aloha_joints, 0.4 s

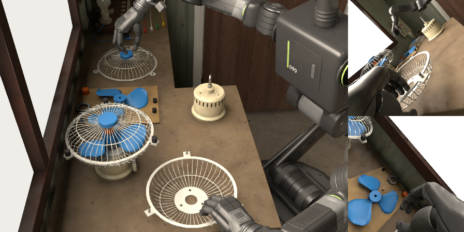R joints 110 66 -75 99 75 -83 36, 554 -366 997, 0 0 -100, 100 -8 0, 20, tips 15 29 124, 23 64 125, 7 65 125, -10 40 66, -22 39 60. L joints 79 38 -47 39 124 -96 -94, 611 281 855, 9 -50 -86, 6 86 -50, 37, tips 15 -21 124, 21 -72 125, 4 -73 125, -12 -73 122, -28 -75 109. Torso joints 173. Base. Camera 997 760 1698, -37 -67 -64, -87 48 -1
[1.382, 0.668, -0.816, 0.678, 2.169, -1.676, -1.647, 0.38, 0.015, -0.021, 0.124, 0.021, -0.072, 0.125, 0.004, -0.073, 0.125, -0.012, -0.073, 0.122, -0.028, -0.075, 0.109, 1.917, 1.157, -1.306, 1.731, 1.311, -1.451, 0.634, 0.21, 0.015, 0.029, 0.124, 0.023, 0.064, 0.125, 0.007, 0.065, 0.125, -0.010, 0.040, 0.066, -0.022, 0.039, 0.060, 0.173, 0.000, 0.000, 0.000]

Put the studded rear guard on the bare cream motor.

[1.382, 0.669, -0.815, 0.678, 2.169, -1.676, -1.647, 0.24, 0.015, -0.027, 0.124, 0.021, -0.065, 0.125, 0.004, -0.064, 0.125, -0.012, -0.064, 0.122, -0.028, -0.066, 0.109, 1.917, 1.158, -1.306, 1.731, 1.311, -1.451, 0.634, 0.21, 0.015, 0.029, 0.124, 0.024, 0.065, 0.125, 0.006, 0.065, 0.125, -0.010, 0.040, 0.066, -0.021, 0.039, 0.060, 0.173, 0.000, 0.000, 0.000]
